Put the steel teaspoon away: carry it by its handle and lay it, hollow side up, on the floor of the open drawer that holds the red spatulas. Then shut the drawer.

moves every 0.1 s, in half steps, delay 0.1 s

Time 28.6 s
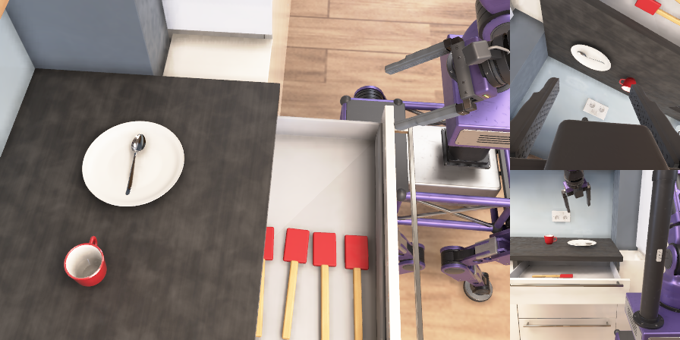C558 R550682394424564515509532406080e586636472

hold
R490504503496504498500e507496503
R475510507493508497494e516492509
R459518511484516496500e508496512
R442526515479522494497
R432530518475524492500
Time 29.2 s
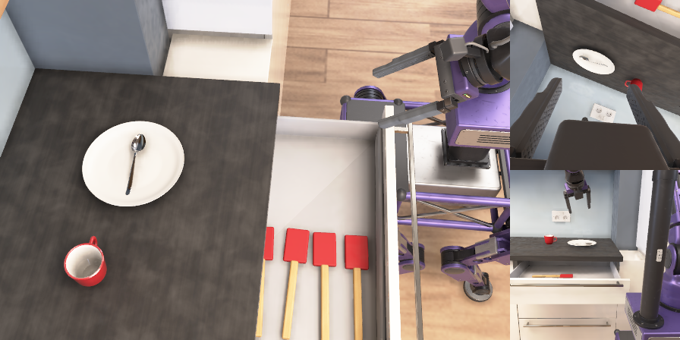C558 R543684396427567516501524403071e588635473

R430530519473526491496
R429530521473528493500
R428530518473528493496e460522518
R428528518473526491500
R428530518473526491496
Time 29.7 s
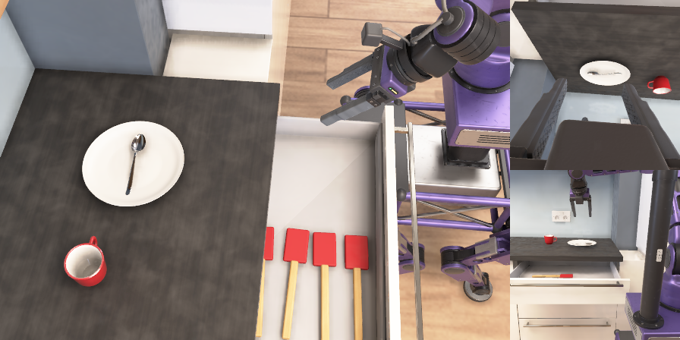C558 R524693401437576515477501403063e579639478

R430530519473526493500
R428530518473528493496e462526519
R428530518473528491500e458530517
R427530515473526491497e461532516
R428530518473526493500e465532516
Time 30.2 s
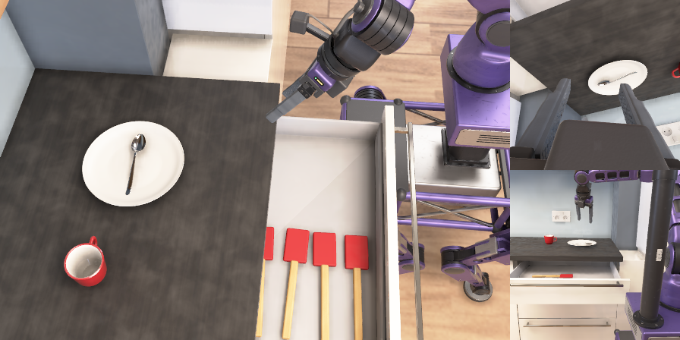C558 R504701406447584510453480414052e569646482

R429528516473526493496e466532514
R426528517473526493500e465534512
R421530518473528493496e463538511
R417534518474528494500e460544507
R411538517475526492496
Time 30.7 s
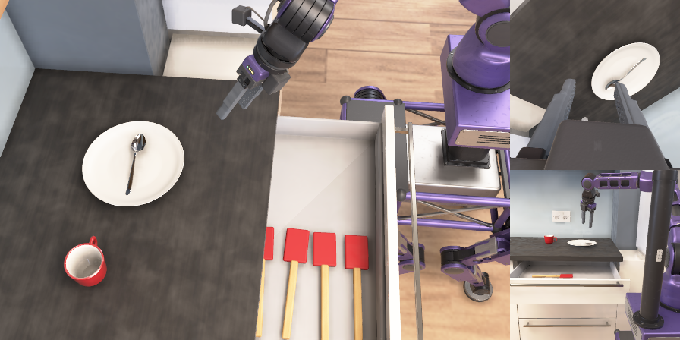C558 R484709411454589501431465436044e559656486

R409540517473526491500
R414538514473526493496
R420538510473526493500
R423538508473528493497e464556492
R432538502473528493500
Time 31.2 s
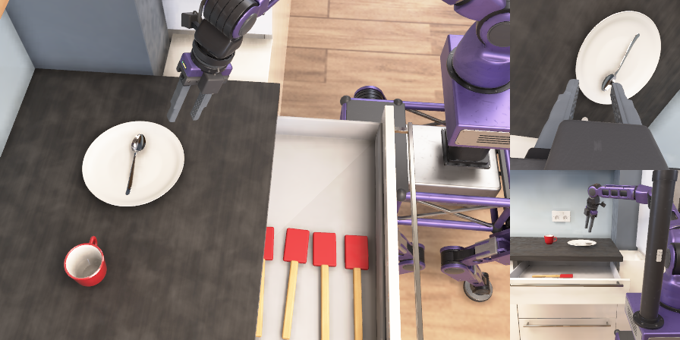C558 R461720414460591489416459465033e548669484

R437536500474526494496
R443536496474526494500
R451536493473528493496
R459532490473526493500
R464530487475524492500
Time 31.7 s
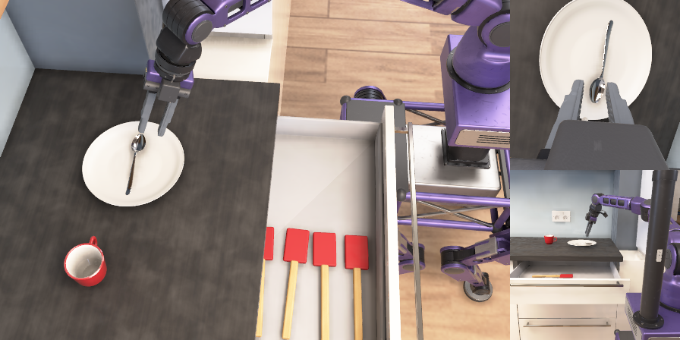C558 R445730414462590476408461498025e541683480

R471526486481520494500
R479520487486516497500
R488512493492510499500
hold
R500500500
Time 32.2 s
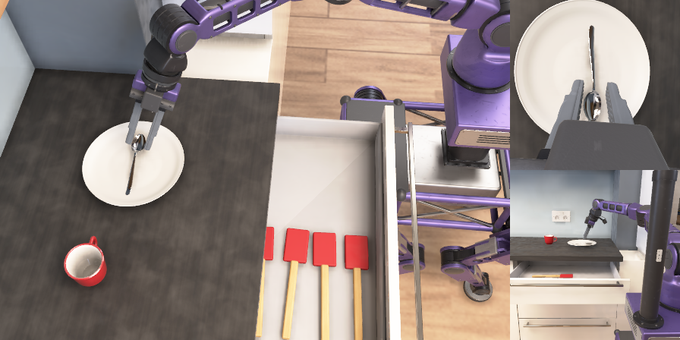C558 R439735411462587469408466517025e538690476

hold
R500500500500500500496
R498508495498498499500
R495522487496496498494
R492532484497496497500
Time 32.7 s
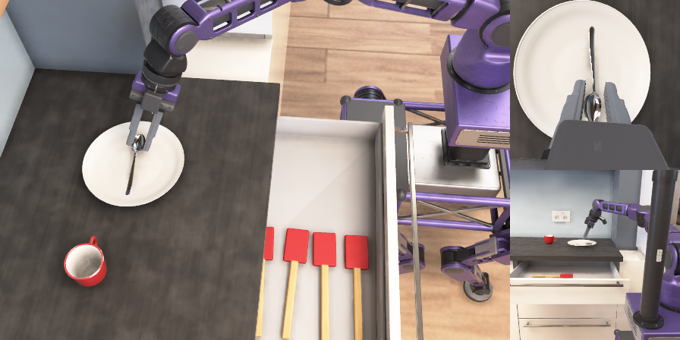C558 R439737410462587468407466516018e538690476

R491536485499496497500
R490532492
R491528496
R494518500
R496512500
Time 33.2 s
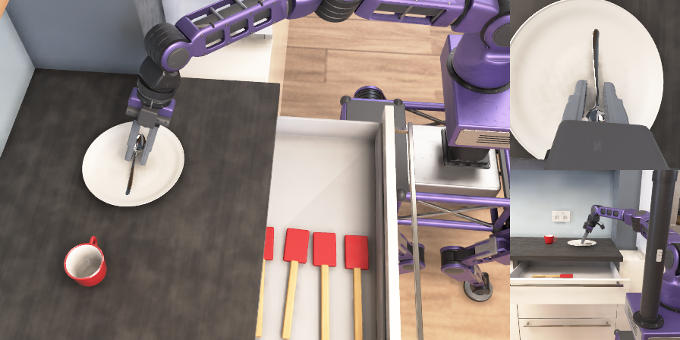C558 R437745407464587467407467515018e536696471

hold
hold
R500500500500500500482
hold
hold
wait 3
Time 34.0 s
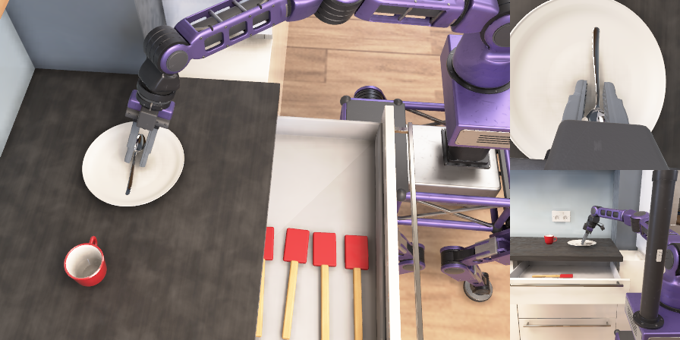C558 R436746408464587467407467514011e536697471

hold
hold
hold
hold
R508480501
R520458504498498499500e506476528
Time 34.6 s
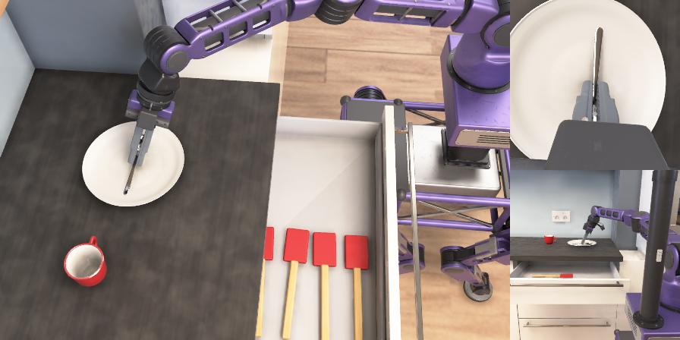C558 R436746408464587467407467514004e536697471

R547446511499498497500e511460558
R572450514499498493500e519446579
R595462515499498491500e526444589
R608482516498498488500
R612494516499498487500
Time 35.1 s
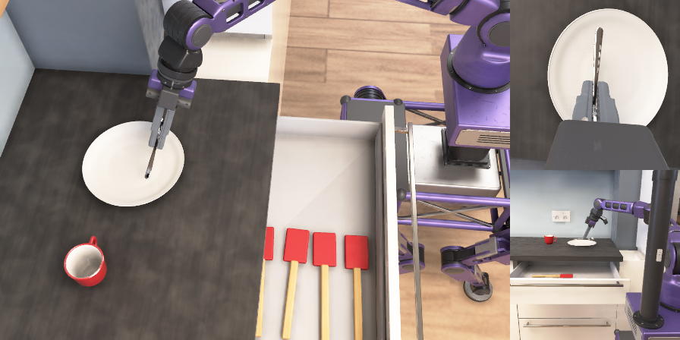C558 R451734410468588466405471514004e540686487

R612494516499498487500
R612494516499498487500e536468565
R612492516497496486500
R611494515497496486500
R612492516499498487500
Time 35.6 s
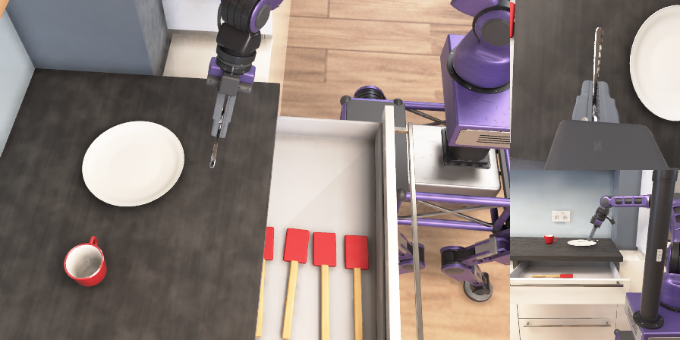C558 R481733415478591464403481513004e550675506

R609494514499498487500e542474545
R604494515499498487500e538482544
R583494513498498488500e531488534
R562494508e523490522
R533498503500498496500
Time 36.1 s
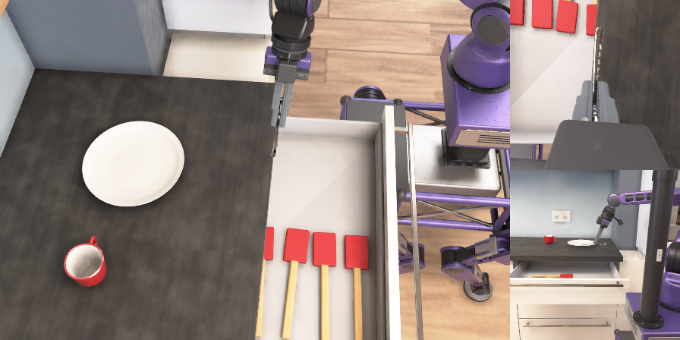C558 R508731419488592462401491511004e561668518

hold
hold
hold
R520504498
R545512495501500498500
